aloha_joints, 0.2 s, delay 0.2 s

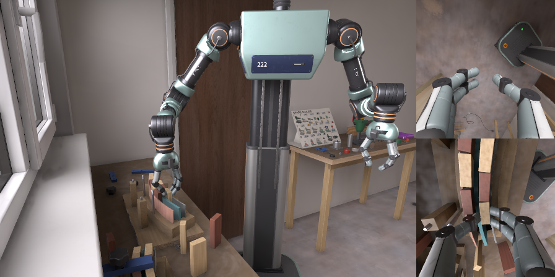R joints -13 37 100 37 -87 -120, 349 -407 920, -3 2 -100, -59 81 4, 11, tips 0 -15 145, 12 13 147, -12 13 147. L joints -19 27 131 27 -108 59, 305 298 1018, 0 0 -100, -75 -66 1, 23, tips 0 21 145, 12 -19 146, -12 -19 146. Torso joints 911. Base. Camera 1169 -206 1320, -97 -7 -25, -7 100 -1
[-0.323, 0.466, 2.280, 0.470, -1.888, 1.038, 0.19, 0.000, 0.021, 0.145, 0.012, -0.019, 0.146, -0.012, -0.019, 0.146, -0.226, 0.640, 1.754, 0.649, -1.518, -2.093, 0.09, 0.000, -0.015, 0.145, 0.012, 0.013, 0.147, -0.012, 0.013, 0.147, 0.911, 0.000, 0.000, 0.000]

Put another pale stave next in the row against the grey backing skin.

[-0.322, 0.464, 2.280, 0.469, -1.889, 1.037, 0.19, 0.000, 0.022, 0.145, 0.012, -0.019, 0.146, -0.012, -0.019, 0.146, -0.226, 0.633, 1.743, 0.642, -1.510, -2.100, 0.00, 0.000, -0.011, 0.144, 0.012, 0.009, 0.146, -0.012, 0.009, 0.146, 0.911, 0.000, 0.000, 0.000]
